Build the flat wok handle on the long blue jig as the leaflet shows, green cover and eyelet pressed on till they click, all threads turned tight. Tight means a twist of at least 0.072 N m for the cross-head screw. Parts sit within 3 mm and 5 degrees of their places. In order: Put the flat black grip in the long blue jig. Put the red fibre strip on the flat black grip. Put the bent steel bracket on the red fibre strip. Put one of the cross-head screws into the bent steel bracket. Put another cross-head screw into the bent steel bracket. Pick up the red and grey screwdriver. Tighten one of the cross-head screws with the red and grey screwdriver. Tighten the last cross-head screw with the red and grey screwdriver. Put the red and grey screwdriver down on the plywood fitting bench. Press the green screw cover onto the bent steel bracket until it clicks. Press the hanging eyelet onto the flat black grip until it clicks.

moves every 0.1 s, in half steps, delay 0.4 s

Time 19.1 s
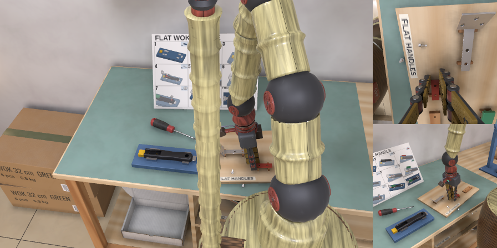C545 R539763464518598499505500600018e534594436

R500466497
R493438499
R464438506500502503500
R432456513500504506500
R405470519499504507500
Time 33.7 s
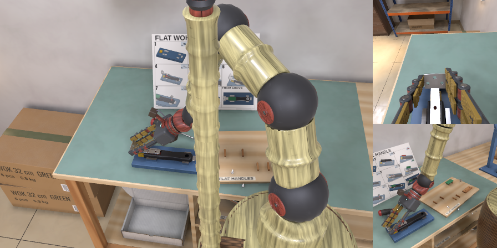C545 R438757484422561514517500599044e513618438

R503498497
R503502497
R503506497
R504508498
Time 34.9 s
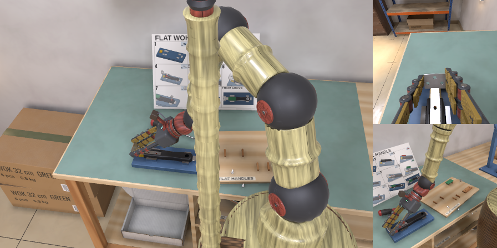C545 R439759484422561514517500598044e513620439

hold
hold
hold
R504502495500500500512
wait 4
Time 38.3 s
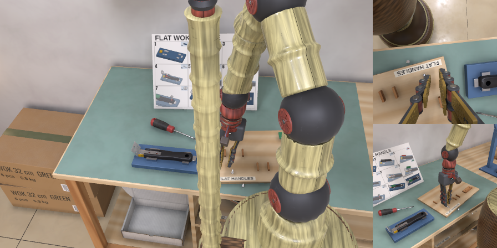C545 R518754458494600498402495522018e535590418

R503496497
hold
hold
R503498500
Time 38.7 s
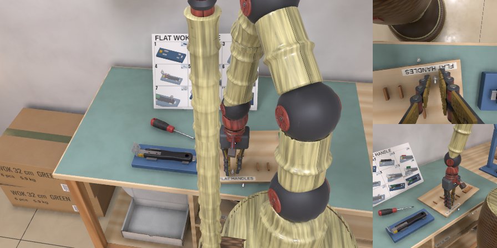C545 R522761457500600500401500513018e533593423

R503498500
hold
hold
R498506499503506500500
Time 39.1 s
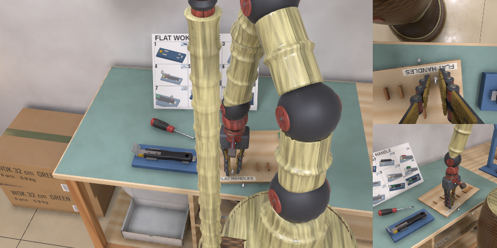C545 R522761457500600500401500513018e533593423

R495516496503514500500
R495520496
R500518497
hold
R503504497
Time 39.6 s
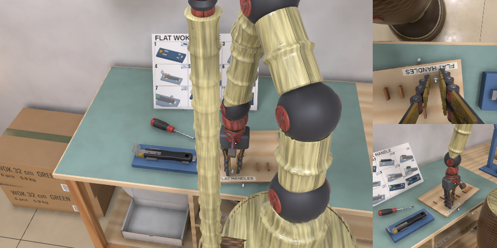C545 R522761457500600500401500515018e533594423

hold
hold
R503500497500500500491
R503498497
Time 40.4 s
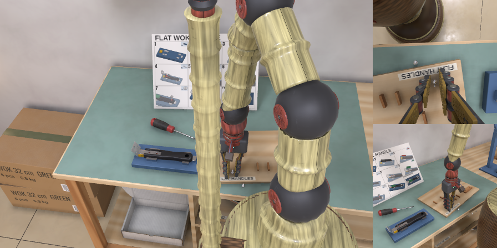C545 R521765457500600500402500519018e532596426

R501498498500500500500
R501498498500498500497
R501496498500500500500
hold
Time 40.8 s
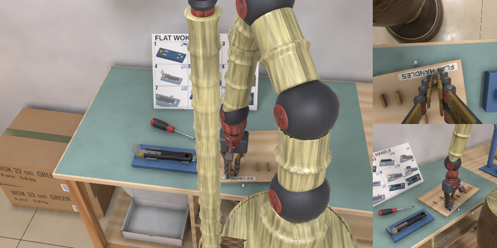C545 R521765457500600502402500520009e531596426

R501492498
R501466498
R497440500499502502500
R477434509495512509500
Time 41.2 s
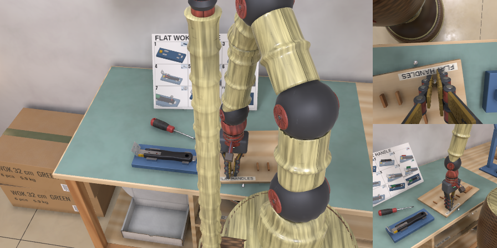C545 R521765457500600501402500520008e531596426

R449446523490526515500
R422460536485538521500
R404468545481546529500
R396470548481550531500
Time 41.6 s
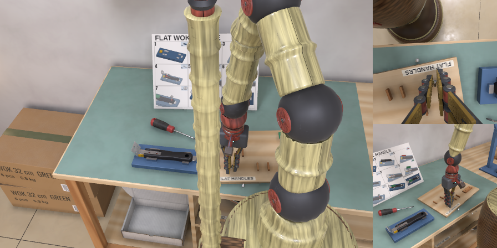C545 R520757457499600501402499522008e533592420

R398470547481550531500
R396474546480550533500
R398480547480552533500
R398488550480552533500
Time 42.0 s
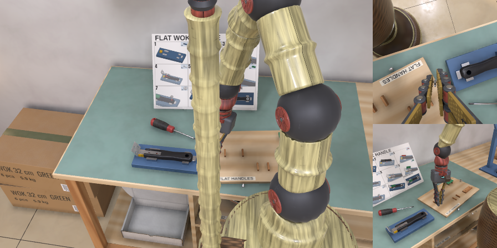C545 R503749465482598492414488550008e533590420

R396494548483552533500
R396500548483554533500
R399504548483554533500
R398510550483552533500
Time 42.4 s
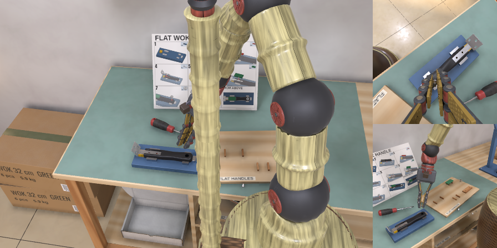C545 R477744477455589490446482583008e529596428

R401516550483552533500
R405518548481550531500
R415522541484546528500
R446532527492532519500
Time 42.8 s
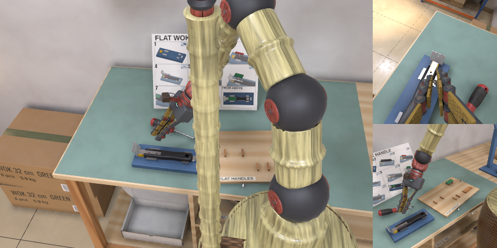C545 R455746488435576500485488598008e523605436

R477544509498516509500
R496550502
R501550498500502503500
R501532498
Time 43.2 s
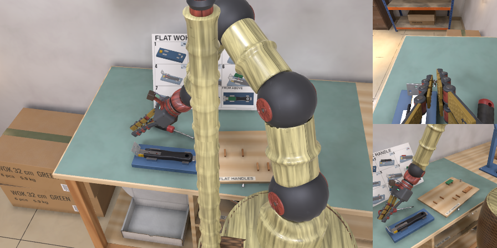C545 R437751496424564513517500599008e514616441

hold
hold
hold
hold
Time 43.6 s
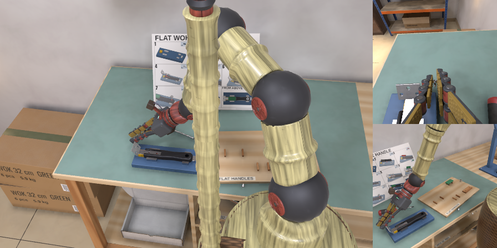C545 R436762497423562514519501598008e512625445

hold
R505504497
R512510495
R515506494
R514498496
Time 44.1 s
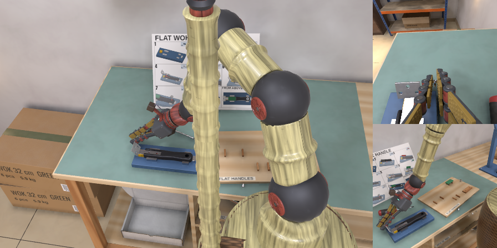C545 R436762497423562515519500598008e511625445

R515496494
R515496494
R516498493
R515498494
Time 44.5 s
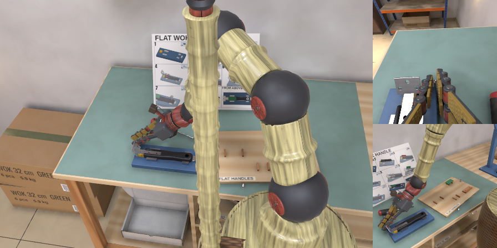C545 R438763496423562515519500598008e512625446

R512498495500502497507
hold
hold
R505500497500500500500
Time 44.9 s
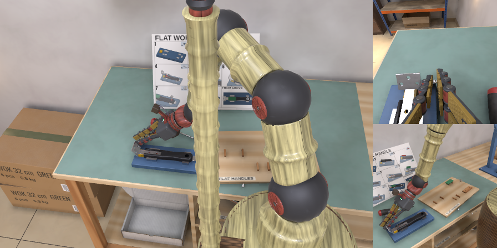C545 R440763496423562515519500598009e513625446

hold
R503498497
hold
hold
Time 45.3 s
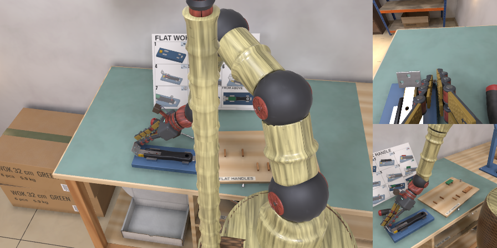C545 R441763496423562516520500598009e514625445

R503498497
R505500497
hold
hold
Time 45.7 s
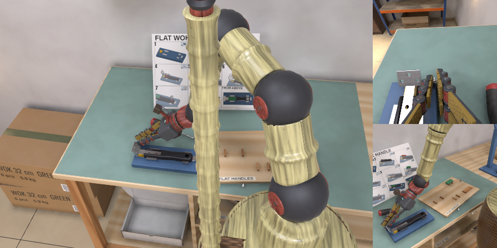C545 R441763496423562516520500598009e514625445

hold
R496492499
R490486499
R486482501
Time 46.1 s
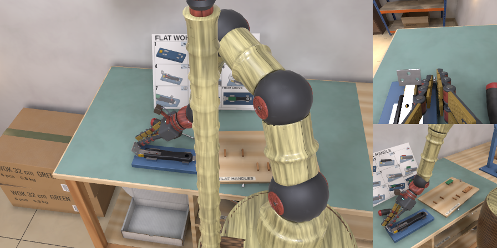C545 R442763496423562516520500598009e514625446

R487482500
R493486499
hold
hold
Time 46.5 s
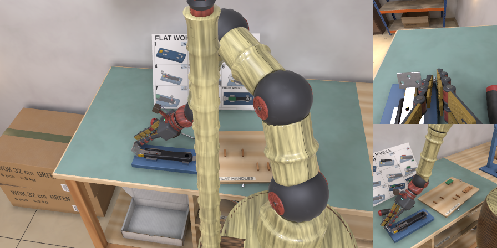C545 R440762496423562516520500598009e513624445

hold
R501466498
R503440497498498496500
R508438488492496485500
R511458481485496471500
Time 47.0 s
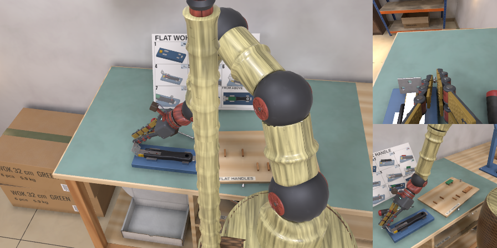C545 R439760496423562516520500598009e513623444

R514476478481498463500
R514490478483498462500
R517496477483496462500
R517498477485496459500
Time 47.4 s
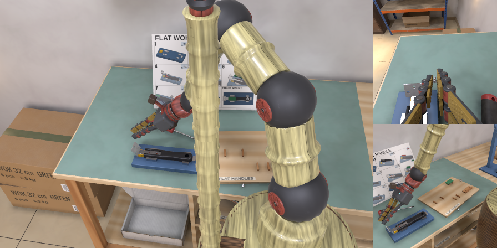C545 R439752495426566513519502598009e515615440

R517498477491498458500
R516498475495498456500
R518496473499498455500
R519498474502496452500
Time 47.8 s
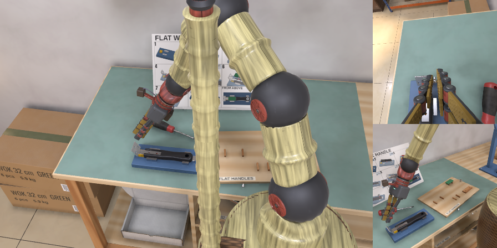C545 R443749490449586501518510598009e510604436

R519502477504496451500
R516516484504498461500
R509530489502500476500
R506524492502500488500
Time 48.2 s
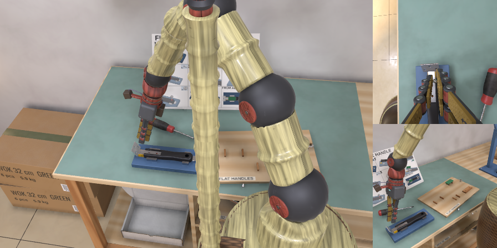C545 R446749486475597497520508598009e504602433

hold
R503496497
hold
hold
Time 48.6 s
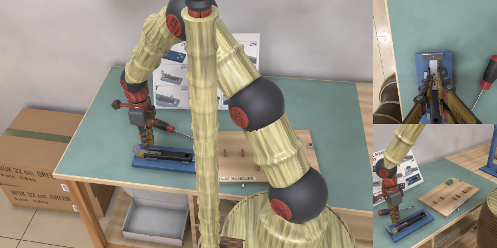C545 R449754482503600499519501598009e495606432

hold
hold
R500496497
hold
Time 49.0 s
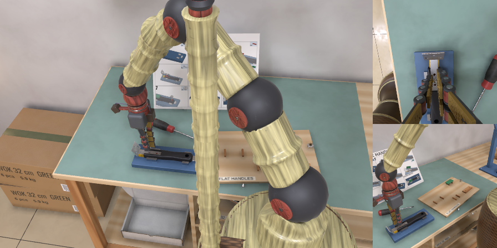C545 R449754482504600500519499598009e495606432

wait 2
R498502499498500493500
R496508499496500486500
R497510497498500487500
R500508497
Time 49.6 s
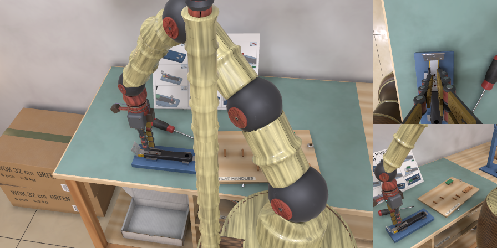C545 R449754482504600500519500598009e494606432

hold
hold
hold
hold
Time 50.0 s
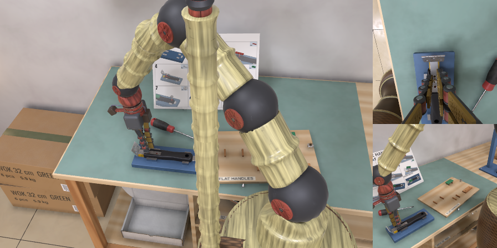C545 R448756482511599498519500598009e491610433

R498500499
R498502499
R501502498
R501504498
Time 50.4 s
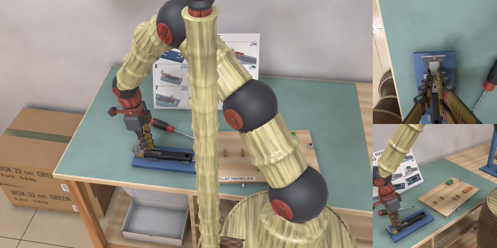C545 R448757482511599498519500598009e491610433

hold
R503506497
hold
hold
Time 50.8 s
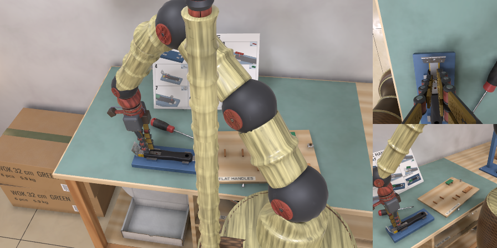C545 R448757482511599498519500598009e490610433

R501502498
hold
R503498497
R503486497500500503500
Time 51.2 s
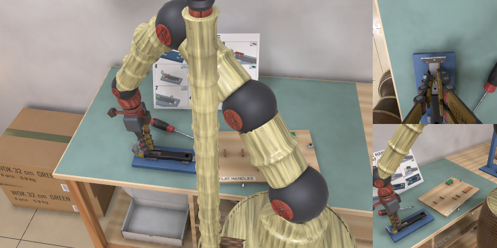C545 R448758482511599498519500598009e490611434

R507472495502500504500
R533470492500500506500
R564480486500500506500
R586490481502500507500
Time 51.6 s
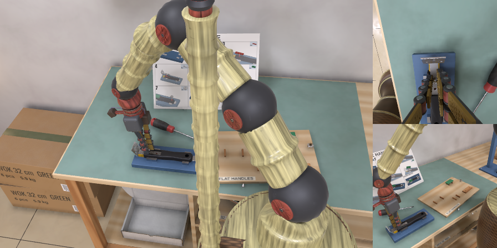C545 R448758482511599498519500598009e490611434

R592492481502500507500
R595496478500500506500
R591496480502500504500
R578500482502500504500
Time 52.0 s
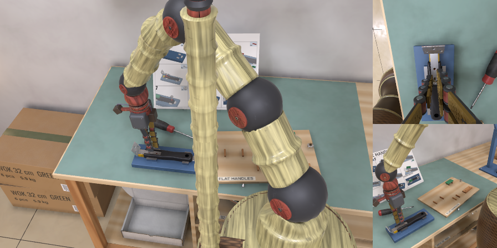C545 R454754481507600499519500598009e496605431

R558506487
R533516492
R510520498
R500514497
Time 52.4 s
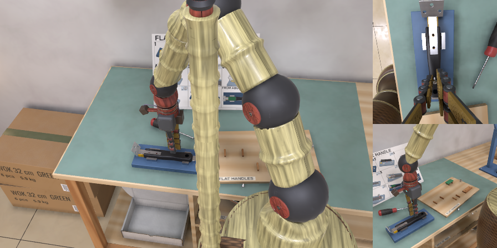C545 R474753477501600500519500598009e508597429

R500502497
hold
hold
hold
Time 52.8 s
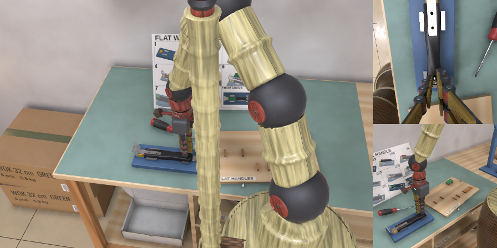C545 R482757475501600500519500598009e511598431

hold
R498498499
R496500499
R493498499
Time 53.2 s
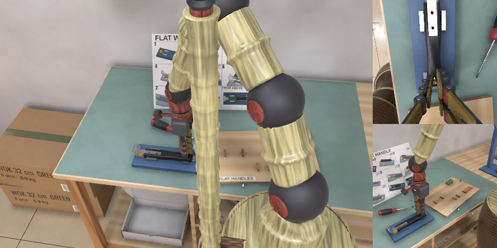C545 R482757475501600500519500598009e511598431

R494498500499502502500
R497496500
hold
hold
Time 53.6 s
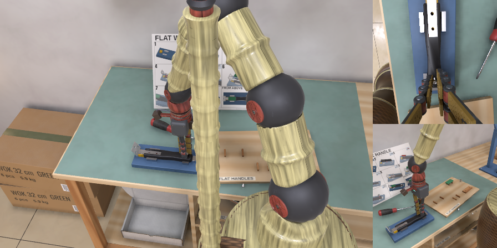C545 R481758475501600500519500598009e510598431

hold
hold
R501496496
hold
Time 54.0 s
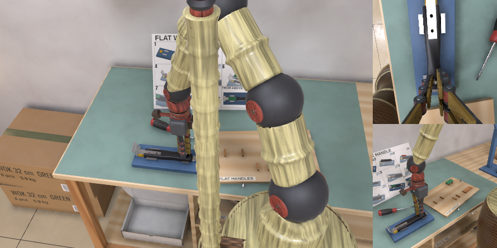C545 R481758476500600500520500598009e510598432

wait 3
R500496500
hold
hold
R503492497
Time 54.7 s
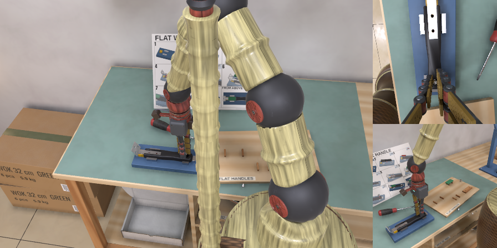C545 R481758475500600500520500598009e510598431

R505488497
R498476499
R483470501
R451476508
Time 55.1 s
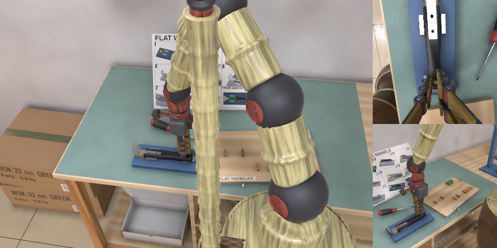C545 R480758476500600499520500598009e510598431

R423490514
R409498518
R408498519502500501500
R412496517
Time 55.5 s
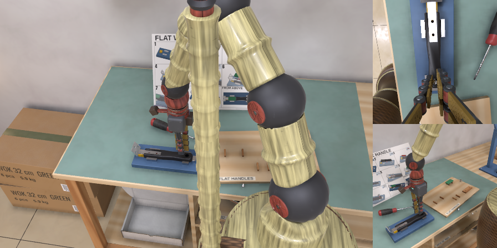C545 R476753476500600500520500598009e510597429

R417498514
R445508509
R476518503
R497512500
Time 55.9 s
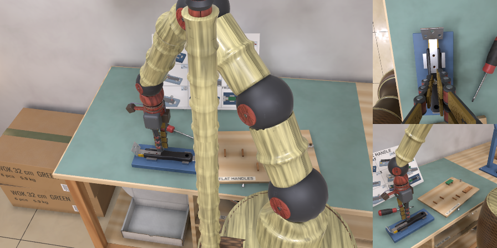C545 R456753481501600500520500598009e500603430

R501502498
hold
hold
R501502498500498497500
